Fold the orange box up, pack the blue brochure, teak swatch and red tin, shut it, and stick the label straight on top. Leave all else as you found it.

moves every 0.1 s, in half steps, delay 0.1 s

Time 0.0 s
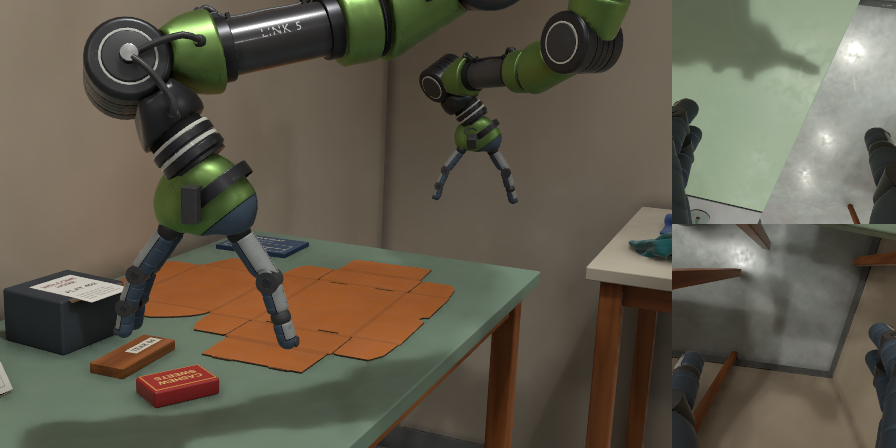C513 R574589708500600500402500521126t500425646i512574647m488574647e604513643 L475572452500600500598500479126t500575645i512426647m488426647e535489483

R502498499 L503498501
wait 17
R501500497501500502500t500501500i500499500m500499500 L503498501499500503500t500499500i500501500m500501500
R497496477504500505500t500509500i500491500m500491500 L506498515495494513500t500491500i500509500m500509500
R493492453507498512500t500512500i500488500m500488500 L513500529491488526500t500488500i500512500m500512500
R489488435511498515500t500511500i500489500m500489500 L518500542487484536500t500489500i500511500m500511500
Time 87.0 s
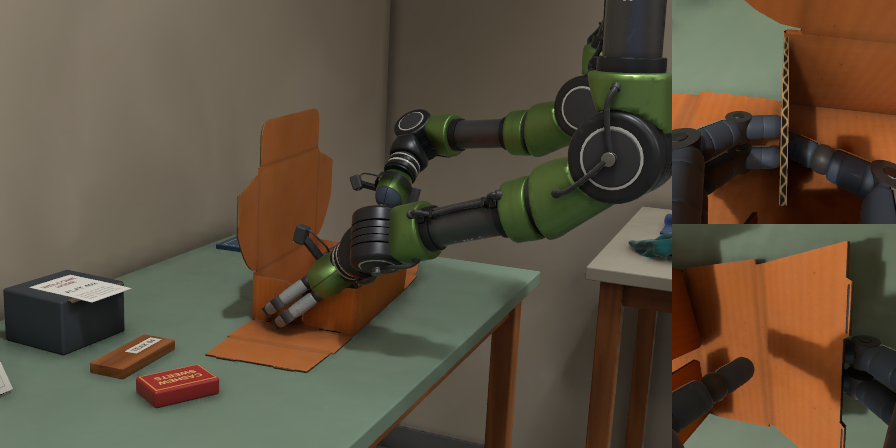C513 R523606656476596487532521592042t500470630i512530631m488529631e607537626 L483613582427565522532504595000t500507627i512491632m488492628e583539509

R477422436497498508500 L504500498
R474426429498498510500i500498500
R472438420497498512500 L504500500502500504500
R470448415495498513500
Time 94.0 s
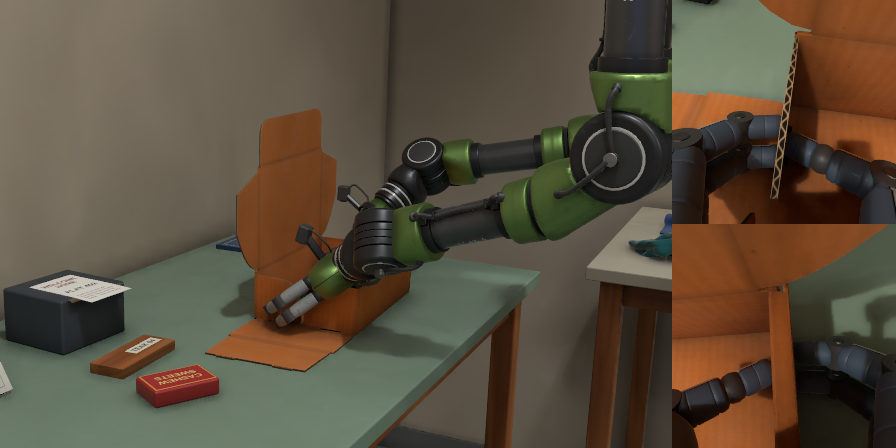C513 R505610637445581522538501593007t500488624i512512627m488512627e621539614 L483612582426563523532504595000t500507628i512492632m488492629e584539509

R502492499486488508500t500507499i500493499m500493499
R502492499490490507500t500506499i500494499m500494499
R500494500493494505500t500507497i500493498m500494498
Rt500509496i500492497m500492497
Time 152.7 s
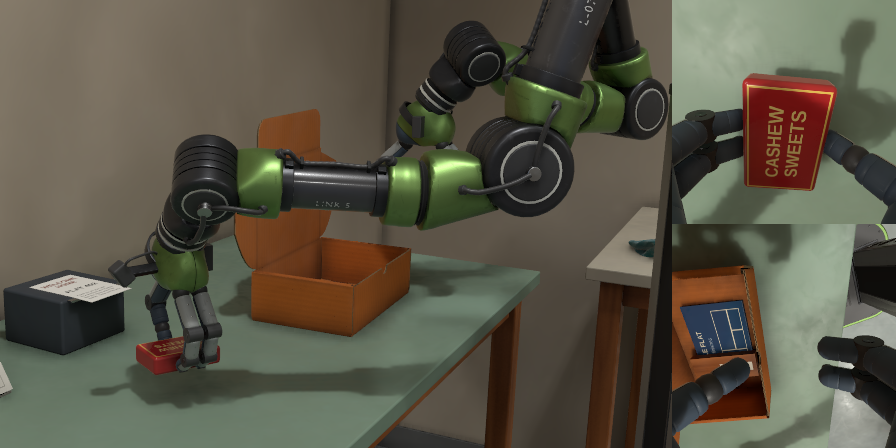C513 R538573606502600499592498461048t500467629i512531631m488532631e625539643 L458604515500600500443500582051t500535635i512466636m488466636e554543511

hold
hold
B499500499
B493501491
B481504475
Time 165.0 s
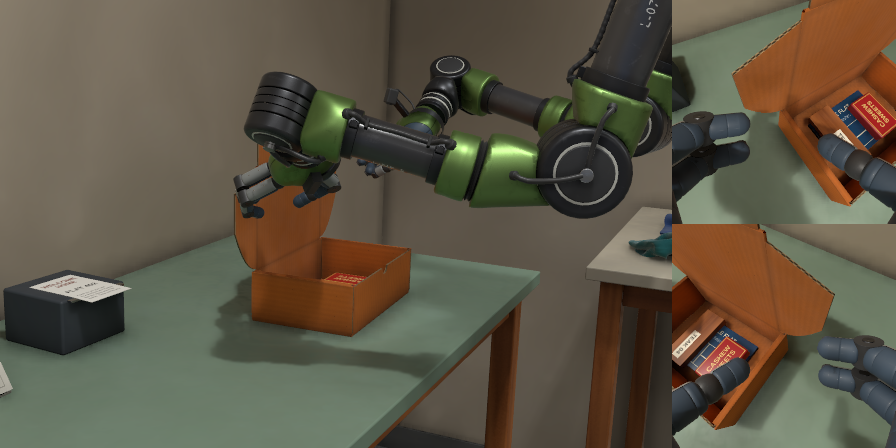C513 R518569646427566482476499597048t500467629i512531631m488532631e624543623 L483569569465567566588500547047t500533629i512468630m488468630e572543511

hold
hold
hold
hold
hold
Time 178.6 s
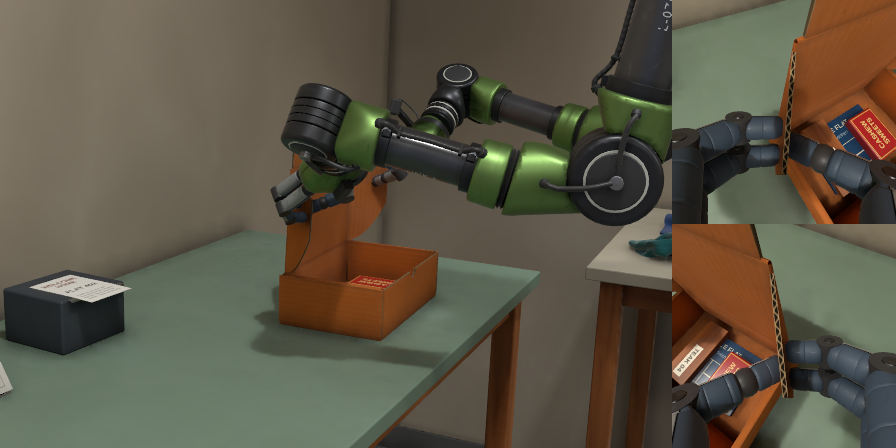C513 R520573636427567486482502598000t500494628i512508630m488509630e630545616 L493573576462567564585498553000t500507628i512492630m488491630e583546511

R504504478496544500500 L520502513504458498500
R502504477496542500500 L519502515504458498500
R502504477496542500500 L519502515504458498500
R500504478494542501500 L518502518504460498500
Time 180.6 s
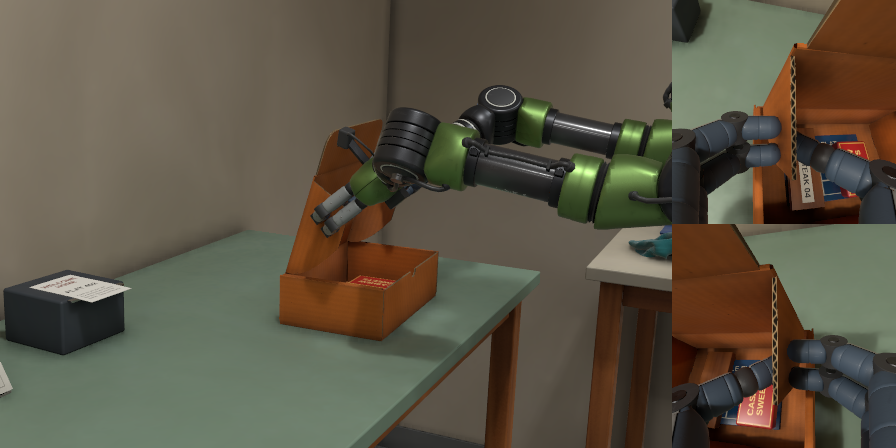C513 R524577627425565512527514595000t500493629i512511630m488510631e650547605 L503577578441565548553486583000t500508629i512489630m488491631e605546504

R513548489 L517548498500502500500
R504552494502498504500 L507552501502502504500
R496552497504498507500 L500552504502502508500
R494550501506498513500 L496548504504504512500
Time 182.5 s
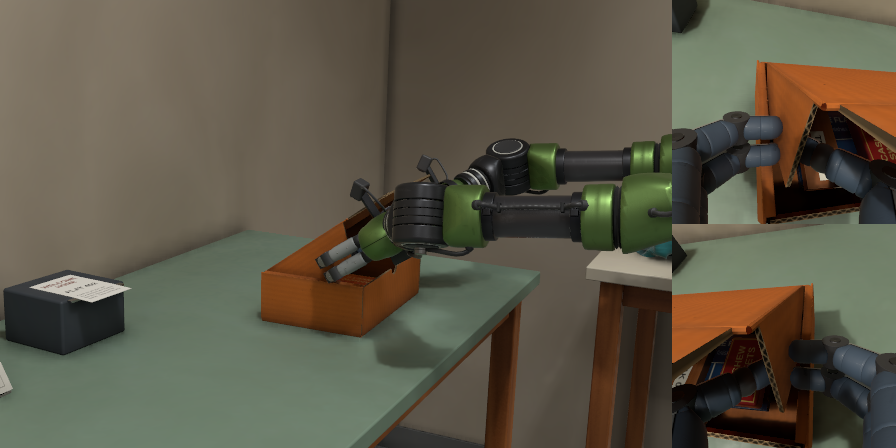C513 R525592626418555515525512596004t500491629i512512630m488512631e654546603 L504592577434555552556488582000t500507629i512491630m488491631e609546503

Rt500493500i500507501m500506500
Rm500505500 Li500509497m500510493
Ri500500501m500504500
Rt500499500i500497500m500499500
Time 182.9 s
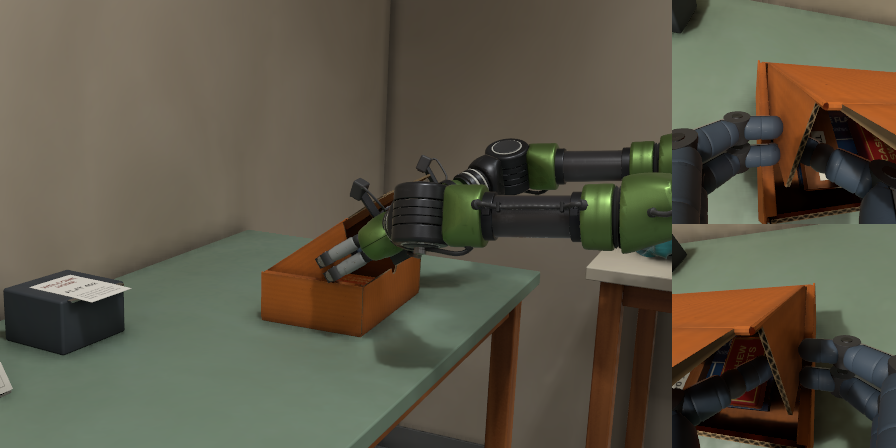C513 R525592626418555514525512596018t500484629i512519630m488518631e654546603 L504592578434555552556488582000t500507629i512491630m488491630e609546503

R513496494i500497500
R535492485m500497500
R555488475 L503502501500500500500
R568486471
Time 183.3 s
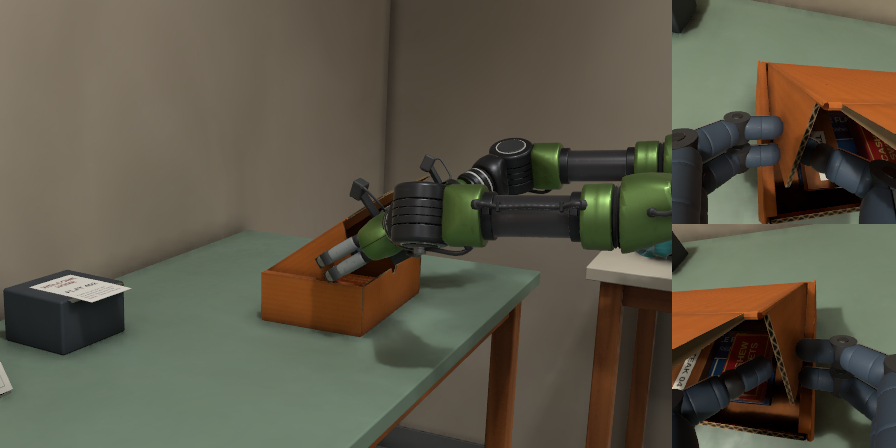C513 R528592625418555515525512596017t500483630i512517631m488517631e655546603 L503592578434555552556488582000t500508629i512491630m488491630e609546503

R562488476
R547492492
R538494523
R539496565
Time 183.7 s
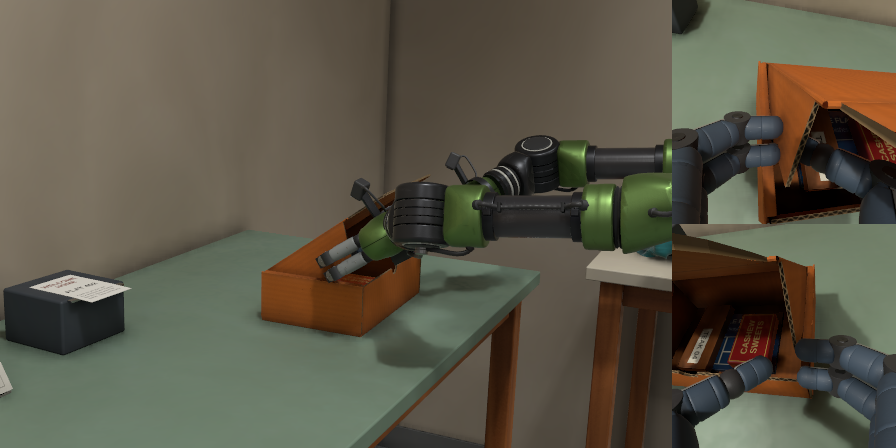C513 R537590622418555514525512596016t500483630i512516630m488516631e665544599 L504592578434554552555489582000t500508629i512491630m488491630e609546503

R545494598
R549492616
R540468598495502485500
R521430559487504460500
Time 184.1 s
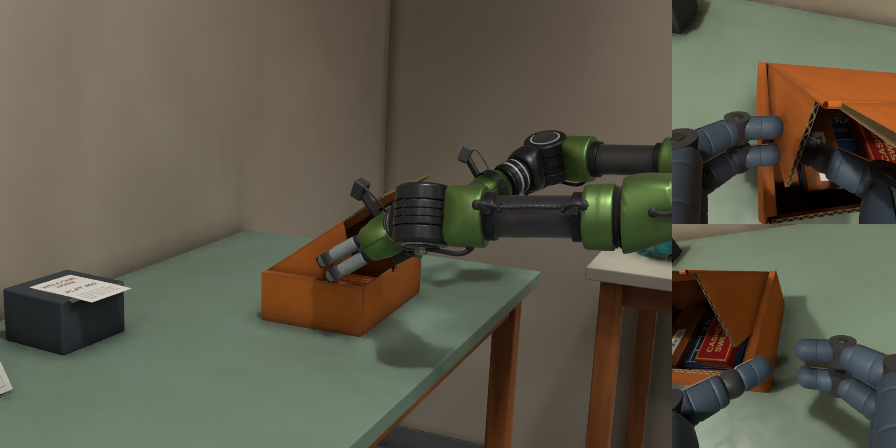C513 R544589637418555514524512596016t500483630i512516630m488516631e662545595 L504592578434554552555489582000t500508629i512491630m488491630e609546503

R500390518480506438500 L502502499
R487368493476506425500
R477362476476508425500
R464366460477506431500
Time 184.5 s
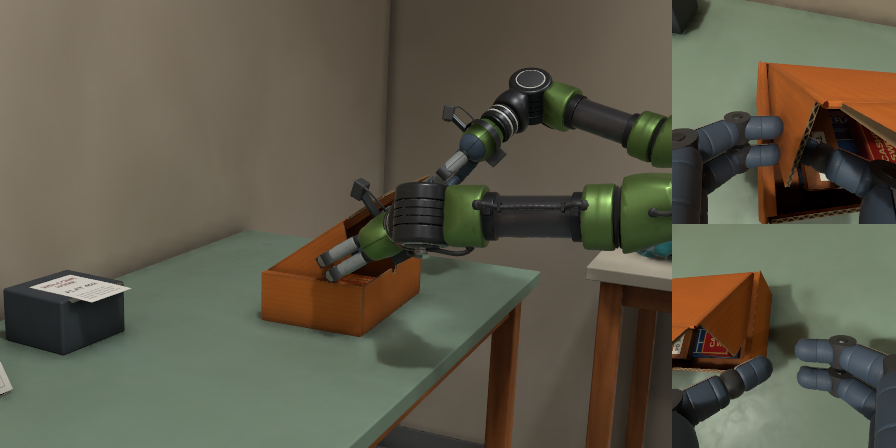C513 R544573640439579508530513594016t500483630i512516630m488516631e654546600 L504592578434554552555489582000t500508629i512491630m488491630e609546503

R450378440478504442500 Lt500489492i500508498
R438398421480502452500
R431430402482502460500
R428466388487502469500
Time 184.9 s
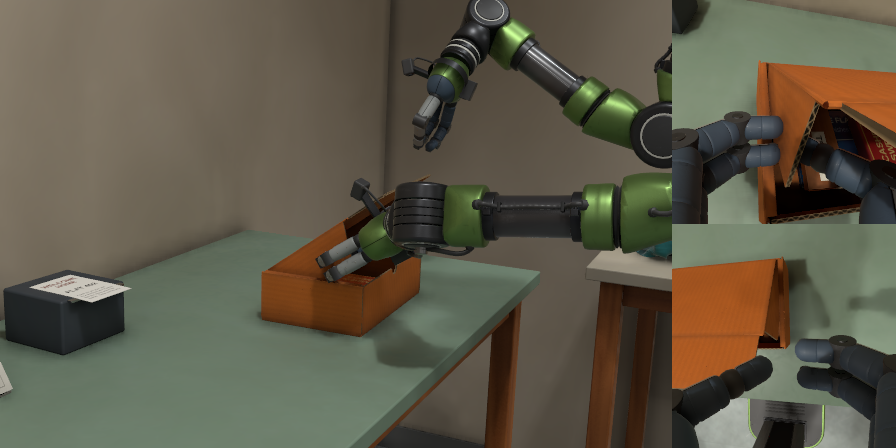C513 R537555631468595499537513592016t500483630i512516630m488516631e632545614 L504592578434554552555489583000t500508629i512491630m488491630e609546503

R426494378488500477500
R426510374490500480500
R434524377492500484500
R453540383493500486500
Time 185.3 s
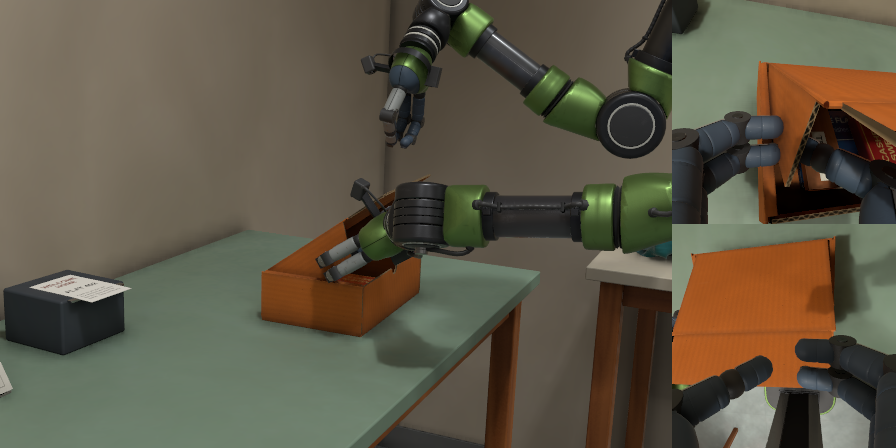C513 R525554612482598493539513591016t500483630i512516630m488516631e617542614 L504592578434554552555489583000t500508629i512491630m488491630e609546503

R479556403493500490500
R508562431
R525558461
R528544479
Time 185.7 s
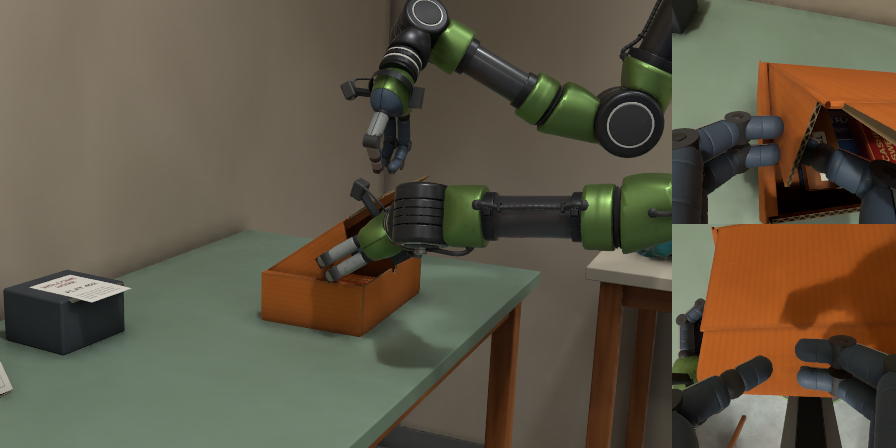C513 R521562596488599490540514591016t500483630i512516630m488516631e614541610 L503592578434554552555489582000t500508629i512491630m488491630e609546503

R521528492
R513514496
R507506496500500500500
R504502498
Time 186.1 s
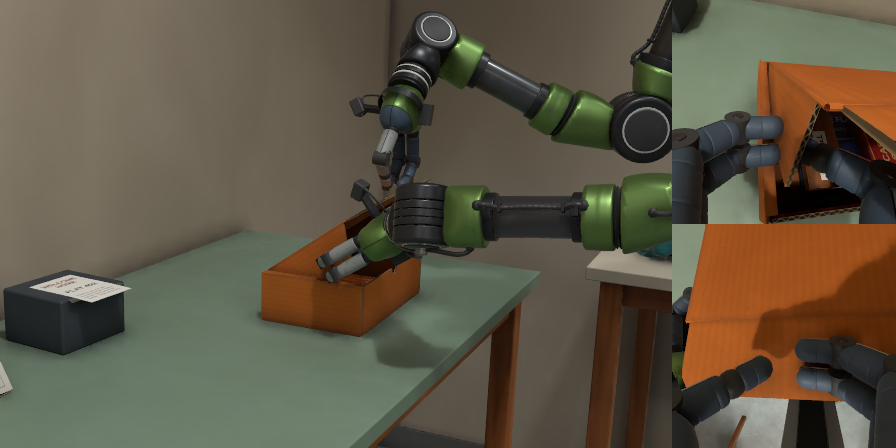C513 R524567595488599490540514591016t500483630i512516630m488516630e619543609 L504592578434554552555489582000t500508629i512491630m488491630e609546503

hold
hold
Rt500505500i500495500m500495500 Lt500494496i500504499m500505496
Lt500500499i500501500m500501500
Rt500505500i500495500m500495500 Lt500502500i500499500m500499500
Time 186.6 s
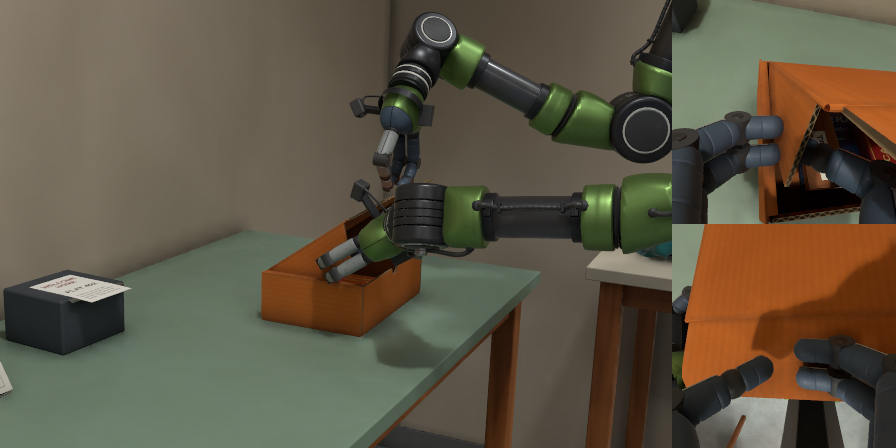C513 R524567595488599490540514591012t500485630i512514631m488514631e619543609 L504592578434554552555489582000t500508629i512491631m488491630e609546503

Rt500505500i500495500m500495500 Lt500503500i500497500m500497500
Rt500505500i500495500m500495500 Lt500504500i500496500m500496500
Rt500505500i500495500m500495500 Lt500507500i500493500m500493500
Rt500505500i500495500m500495500 Li500495500
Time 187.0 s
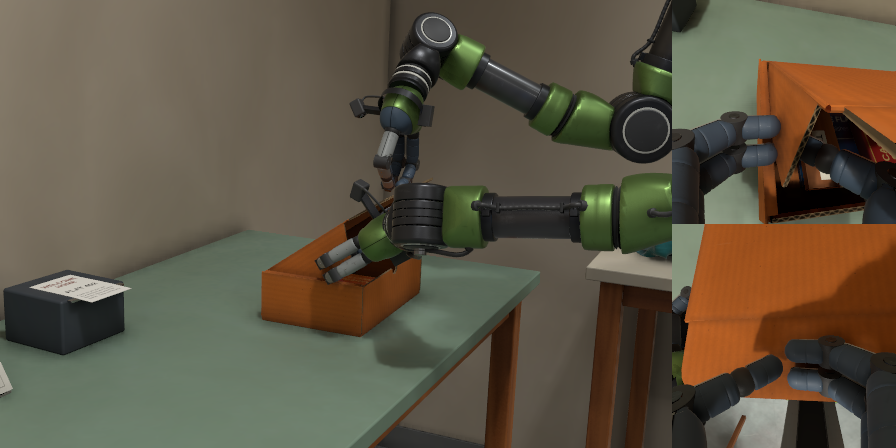C513 R524567595488599490540514591000t500491630i512509631m488508630e619543609 L504592578435555552556488582006t500511629i512488631m488488630e609546503

Rt500502499i500499499m500499499 Lm500497500
Rt500505497i500496498m500496498
Rt500509493i500493496m500493496
Rt500511492i500491495m500491495
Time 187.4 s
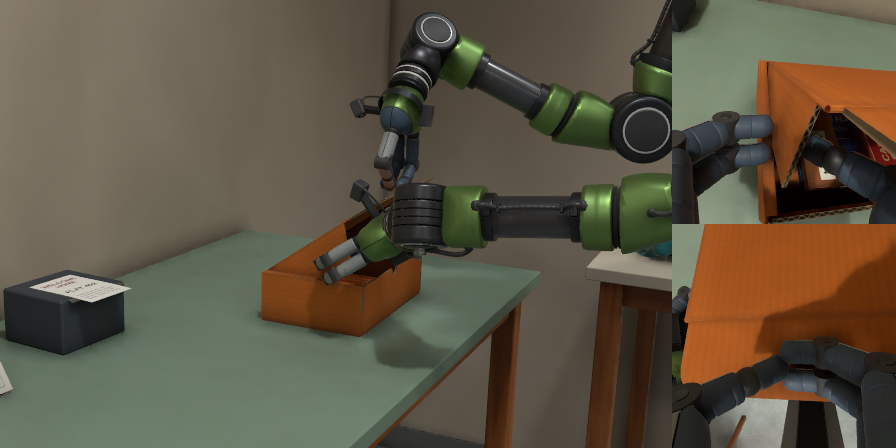C513 R524567595488599490540514591000t500495628i512505630m488505629e619543609 L504592578435555552556488582015t500517629i512484631m488484631e609546503

Rt500508495i500493497m500494497
Rt500503499i500497499m500497499
Rt500499502i500501501m500501501
Rt500498501
Rm500501501
hold
Rt500501500
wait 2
Ri500499500
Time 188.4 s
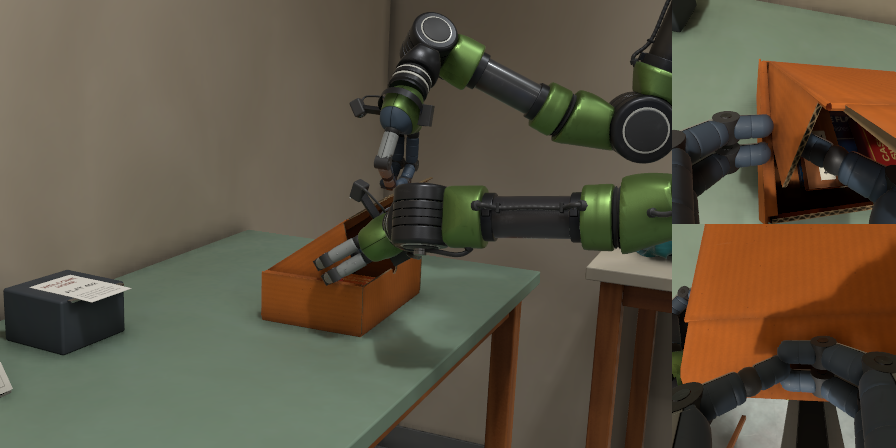C513 R524567595488599490540514591000t500496629i512504630m488504630e619543609 L504592578435555552556488582015t500517629i512484631m488484631e609546503

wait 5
L513496496
L535492485
L555488475
L567486469
L558488469
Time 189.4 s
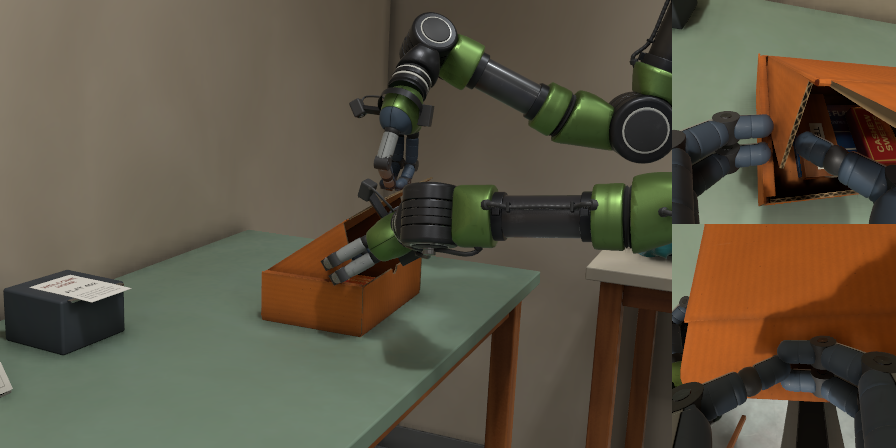C513 R524567595488599490540514591000t500496629i512504630m488504630e619543609 L507592576435555552556488582015t500517629i512484631m488484631e613545501

L539492471
L508494458
Rm500499500 L477494431
L455494402
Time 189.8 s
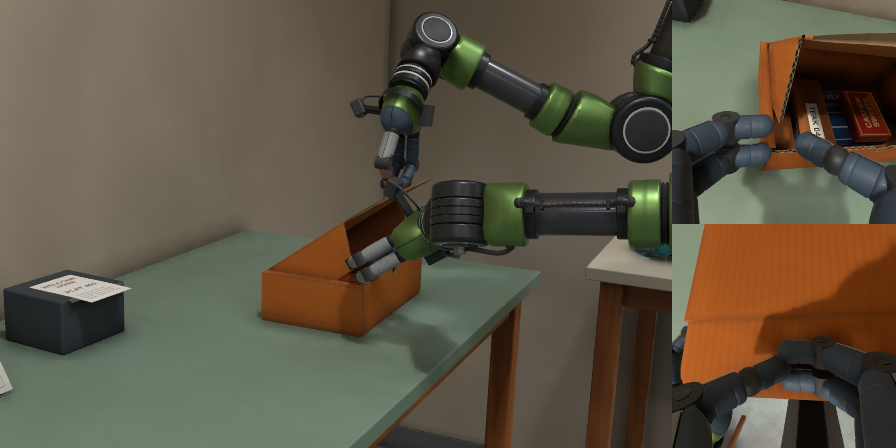C513 R524567595488599490540514591000t500496629i512504630m488504630e619543609 L514590571435555552556488582015t500517629i512484631m488484631e621543499

L444494387
R510510497 L427482411496502491500
R521526494501502502500 L402466464489504474500
R530544489502502504500 L386452521484506459500
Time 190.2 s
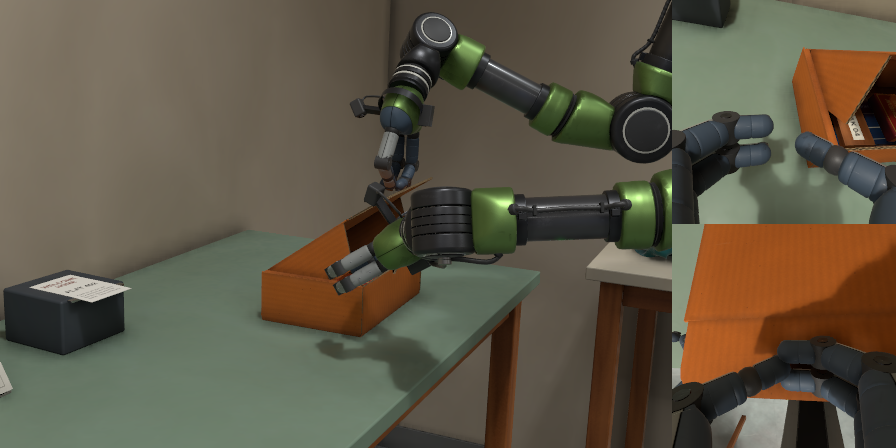C513 R525567595488599490540514591000t500496629i512504630m488504630e620543609 L506589555435555553556488582015t500517629i512484631m488484631e617544507

R534552487 L387448570479504450500
R536556487502500504500 L412454606478502451500
R536558487502500504500 L451468634480500456500
R534558487503500505500 L482482652481500462500
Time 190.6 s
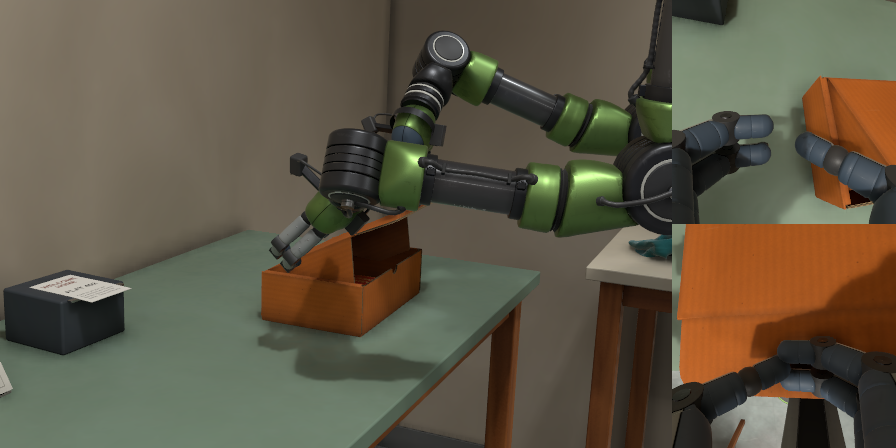C513 R529575593487599491540514590000t500496629i512504630m488504630e627545608 L489583562452574548555482582015t500517629i512484631m488484631e591547508

R532560488 L503490659482500464500
R527562491503500505500 L513502661483500466500
R522564491 L523518658482498464500
R517564494500500504500 L529534644482498464500
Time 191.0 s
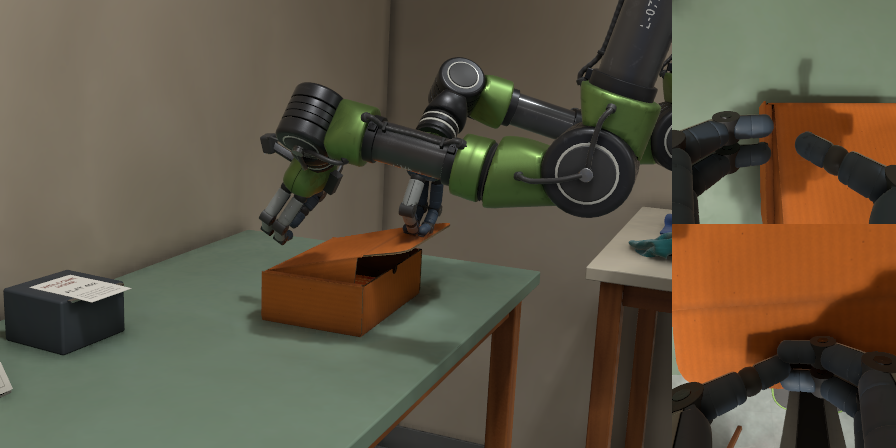C513 R534585591484598492540513591000t500496629i512504630m488504630e635546607 L487581587470587539551480584015t500517629i512484631m488484631e575544517

R515560495500500504500 L536546625481498467500
R512548496 L536548598483500470500
L532542573488500477500
R505512497 L525528546492500484500
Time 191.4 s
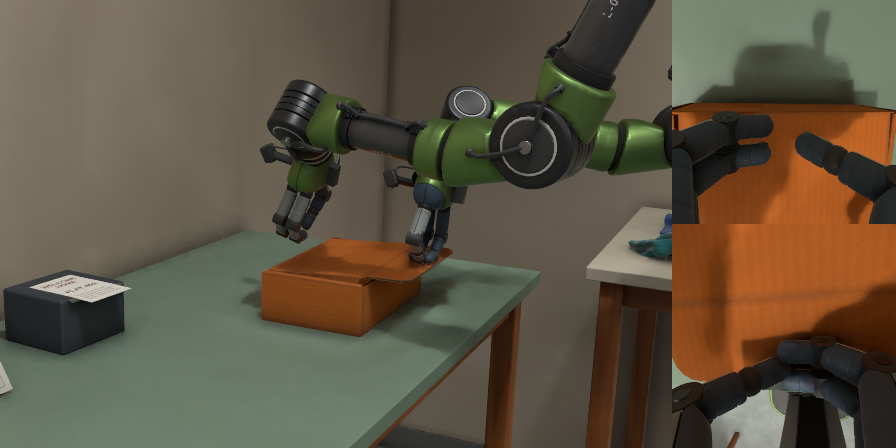C513 R536595590482598493540514591000t500496629i512504630m488504630e639546607 L492588608487595529546480587015t500517629i512484631m488484631e564538529

L514514524
hold
hold
hold
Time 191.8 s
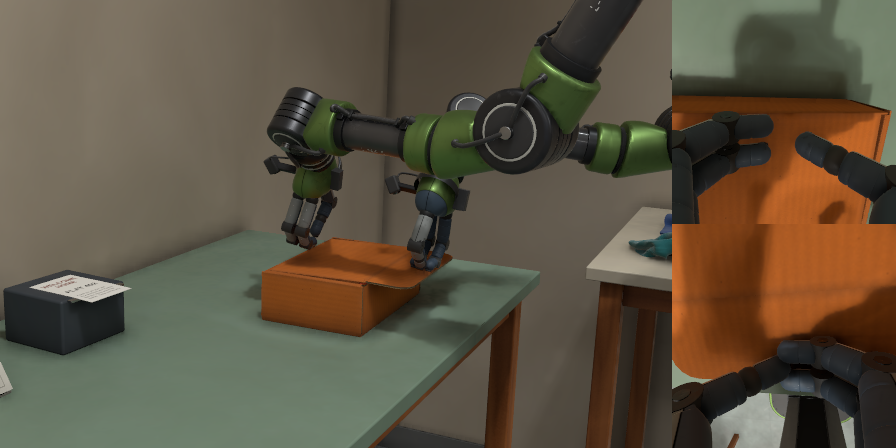C513 R536596590482598493540514591000t500496629i512504630m488504630e640547607 L495592614493596526544480587015t500517629i512484631m488484631e561536534

hold
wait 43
L504510498t500495500i500505500m500505500
R502500499 L505520497
R505506497501500502500 L507528496i500505500m500505500
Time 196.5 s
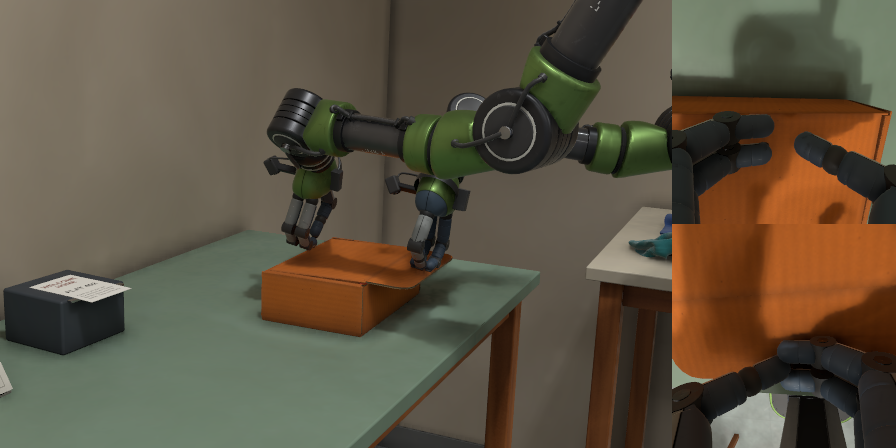C513 R536596590482598493540514591000t500496629i512504630m488504630e640547607 L495593614493596526544480587012t500515629i512486631m488486631e561536534

R511516495502500504500 L505530497t500495500i500505500m500505500
R516528492503500505500 L504522498t500495500i500505500m500505500
R520538490504500507500 L502510499t500495500i500505500m500505500
R517546494505500511500t500502499i500498499 L499498503t500495500i500505500m500504501
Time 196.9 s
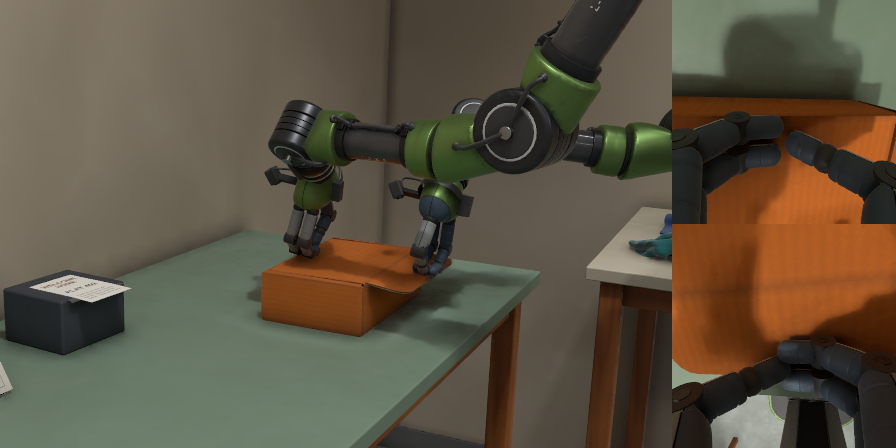C513 R538599589480598494539514591000t500496628i512504630m488504630e642547607 L495596614493596526544480587000t500509629i512492631m488491630e561536533

R510552497505500511500t500505497i500496498m500496498 L491488509501500502500t500497500m500504501
R504542500504500509500t500509494i500494497m500493496 L467488523502500504500t500498499i500502499m500501500
R501528502i500496498m500494496 L447496533504500507500t500495497i500505498m500504498
R501522502503500505500t500506496i500497499m500496497 L450524534504500509500t500491494i500507496m500506496
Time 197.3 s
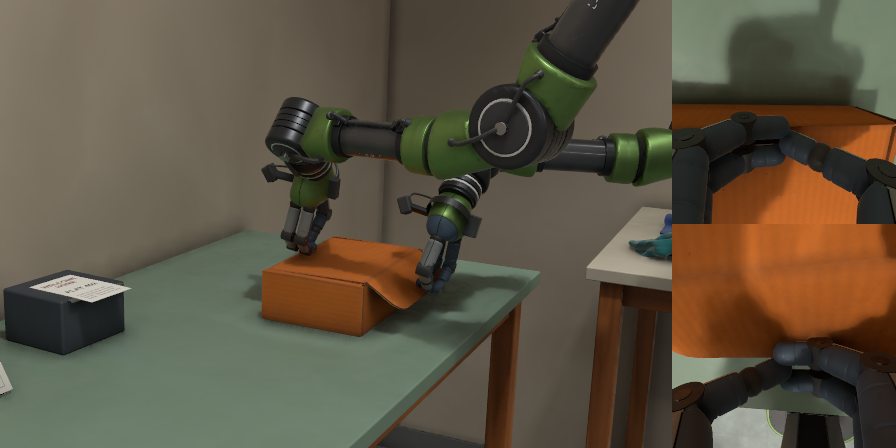C513 R539605589475597496539514591000t500497628i512502628m488503630e646547606 L492595616492596526545480587000t500506629i512495631m488494631e559535535

R496524502504500509500t500504497i500498500m500497498 L468548525504500509500t500489492i500509494m500508495
R495538498505500511500t500505497m500496498 L490550512504500507500t500495497i500504498m500503498
R493548495505500511500i500497500 L505534502503500505500t500500501i500501499m500500501
R495542494t500505497m500496498 L510518497t500502502i500500501m500499501
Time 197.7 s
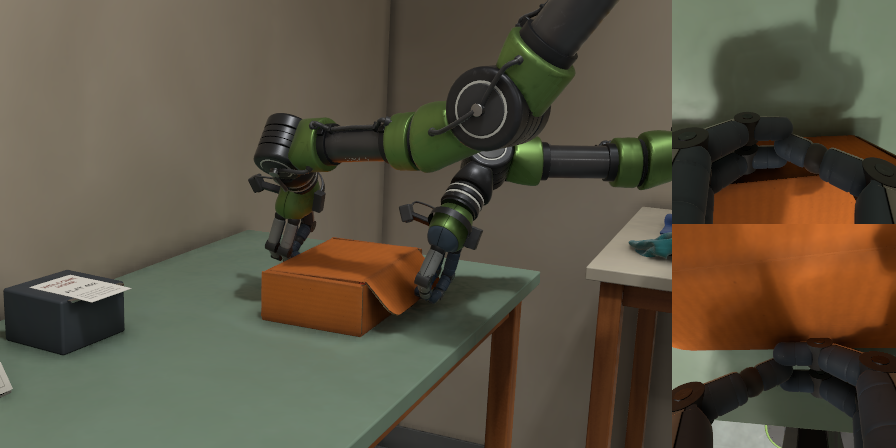C513 R538609589470595499538513592000t500497627i512502628m488503629e647547607 L487602620488595528546480587000t500502627i512497630m488496629e553530539

R494526496501500506500t500501499i500500501m500499499 Lm500499501
R487504502504500513500t500498501i500503502m500501501 Lt500501500i500500501
R479484506509500522500m500502501 Li500500499
R478464509511500526500m500501500
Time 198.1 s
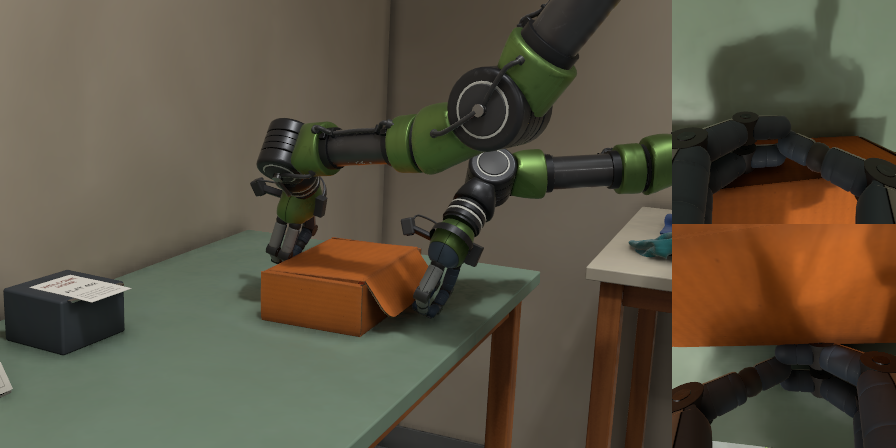C513 R537613588465594501538513592000t500496628i512503630m488504630e648547607 L487603620487595528546481587000t500505629i512496631m488495630e553530539

R479450508509500522500 Lt500499500i500501499m500501500
R483440506 Li500502499
R483436506502498504500m500499500 Lt500499500
R479440508496498491500
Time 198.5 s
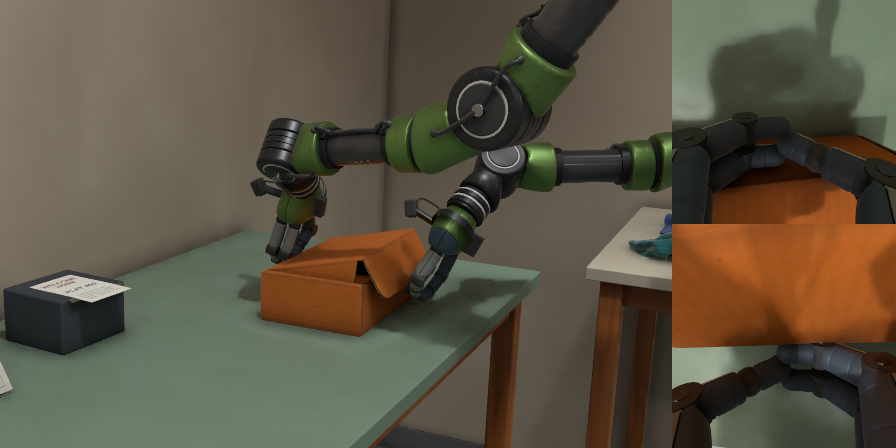C513 R534606590455589505537513592000t500495628i512504630m488504630e651547607 L487602620487595528546481586000t500504629i512496630m488495631e553530539

R472446512490500480500t500501500 Li500501500
R462458517487500470500
R454470521486500467500
R456480520487500470500
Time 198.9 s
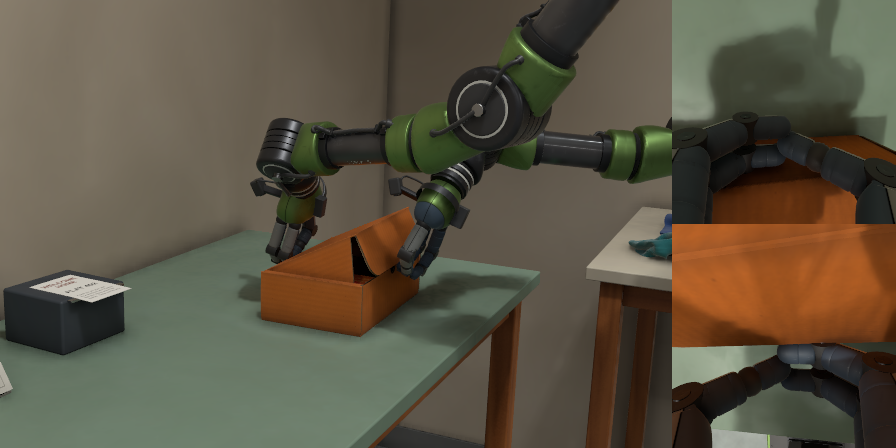C513 R530598591465594501538513592000t500496629i512504630m488504630e645547607 L487602620487595528547481586000t500504629i512496631m488495631e553530539

R464488518489500479500
R477492512
hold
hold
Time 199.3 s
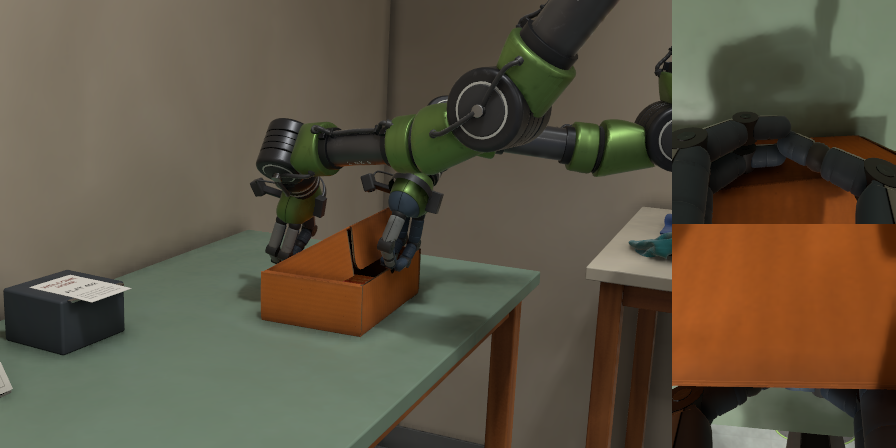C513 R525597594476597495540514591000t500496629i512504630m488504630e632546607 L487603620487595528546481586000t500504629i512496631m488495631e554530539

hold
hold
Ri500499500
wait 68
L501474493500498496500
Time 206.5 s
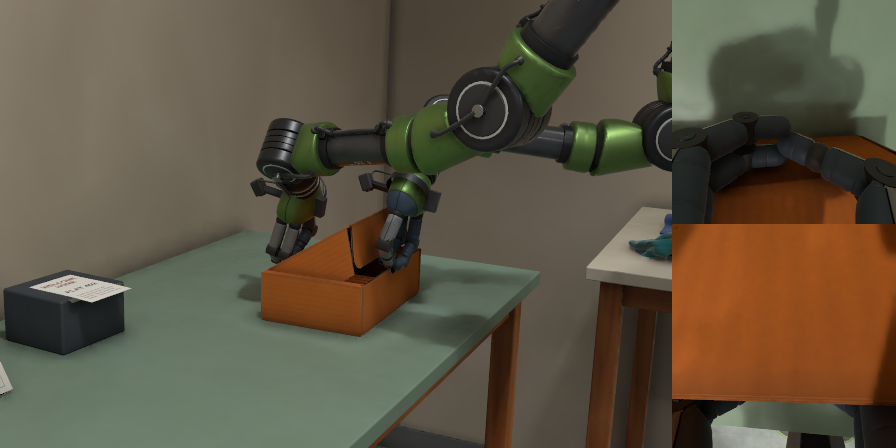C513 R525597594477597495540514591000t500496629i512504630m488504630e631546607 L487603620487595528546481586000t500504629i512496631m488495631e554530539

L498446487497496490500
L511426477496496487500
L532426466494498483500
L554436460493500481500
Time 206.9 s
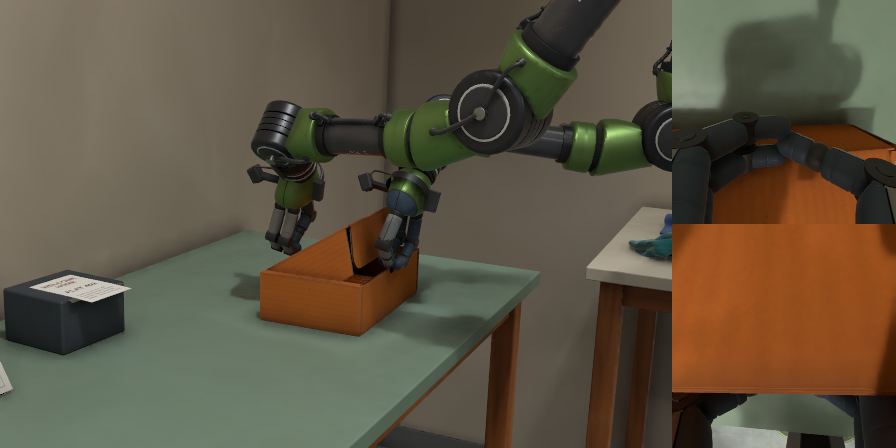C513 R524597594477597495540514591000t500496629i512504630m488504630e631546607 L488595618492596526544480587000t500504629i512496631m488495631e554531538

L566448458491500482500
L564464463492500484500
L555478472494500487500
L537490484
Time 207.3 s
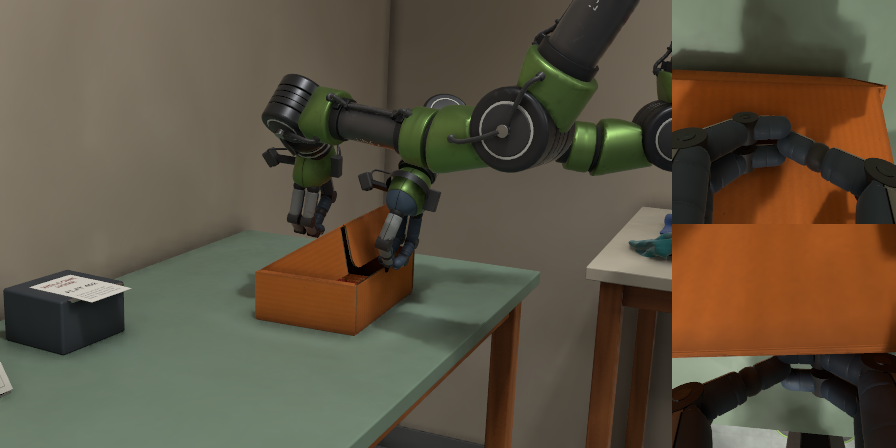C513 R524597594476597495540514591000t500496629i512504630m488504630e631546607 L498587611501597522542479588000t500504629i512496631m488495631e560535534

hold
hold
L505502497499500498500
hold
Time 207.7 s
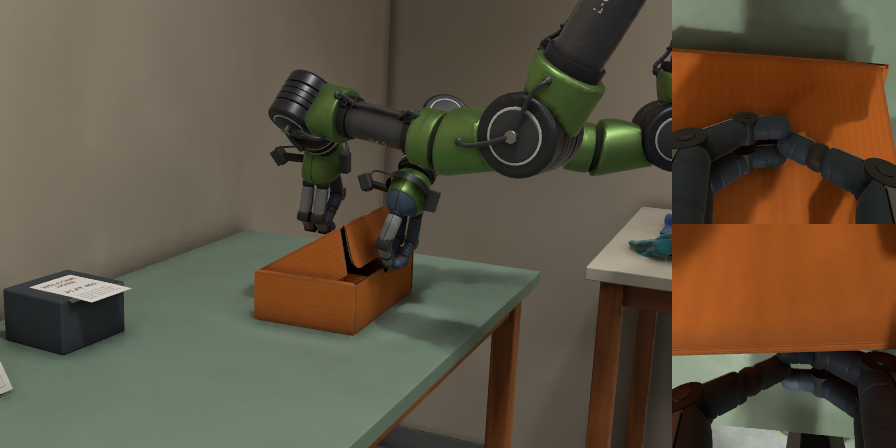C513 R524597594477597495540514591000t500496629i512504630m488504630e631546607 L501586610503598521542479588000t500504629i512496631m488496630e562537532

hold
hold
hold
hold
Lm500499500
hold
hold
hold
hold
Li500501499
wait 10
R498498501499498498500
R487496506499498494500
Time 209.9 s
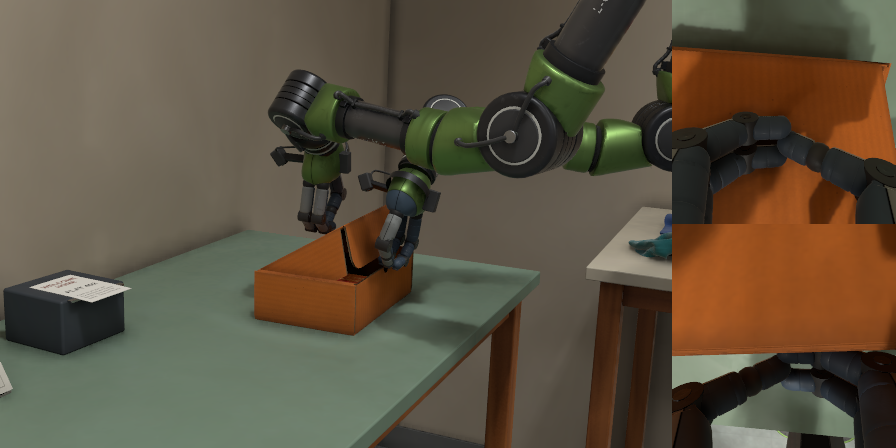C513 R524597594477597495540514591000t500496629i512504630m488504630e631546607 L501586610504598521542479589000t500504629i512496631m488496630e562537532

R475496513498498492500
R470496513496498493500 L498502501
R476496510498498496500 L492502502
R487496506501498502500 L488504504m500500501
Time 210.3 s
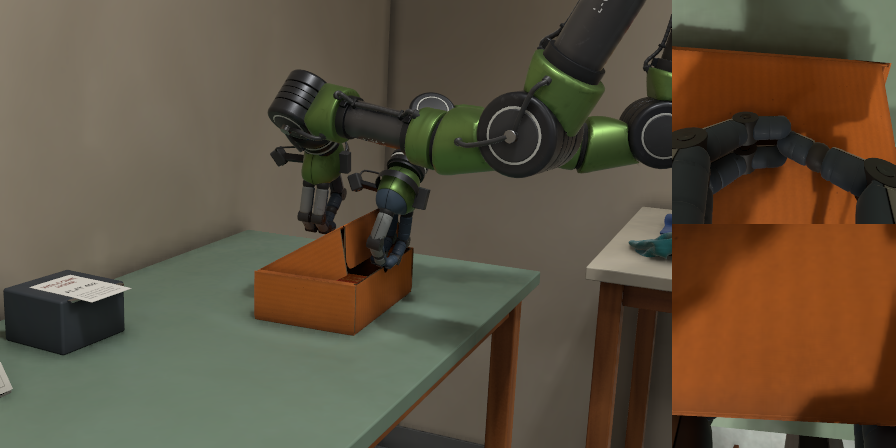C513 R521597595480598494539514591000t500496629i512504630m488504630e626545608 L501586610504598521542479589000t500504629i512496631m488496629e562537532

R496496502504498507500 L490508503
R504498500506500513500 L498514501
R507498496509500518500 L505516497
R509498496512500523500 L511520495
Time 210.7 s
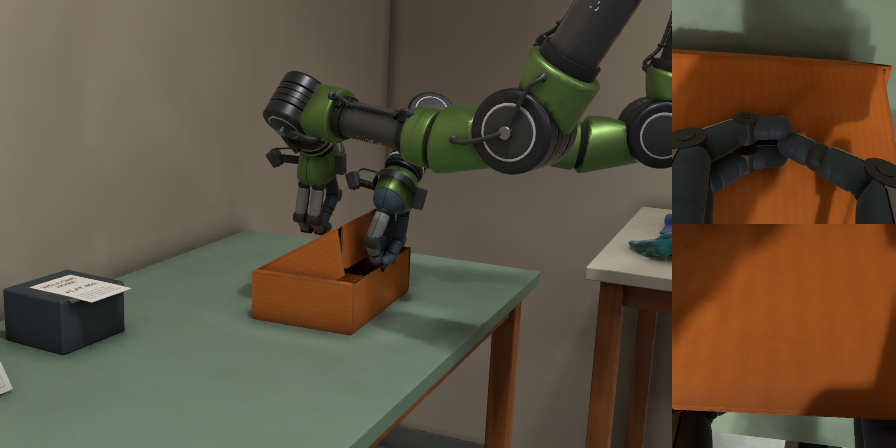C513 R520597596476597495538514591000t500496629i512504630m488504630e626545608 L499587610504598521541479589000t500504629i512496631m488496629e560536533

R507496496513500530500 L511520495
R510494497513500530500 L513522496
R510494497512500528500 L512520496
R510494497510500520500 L512518496
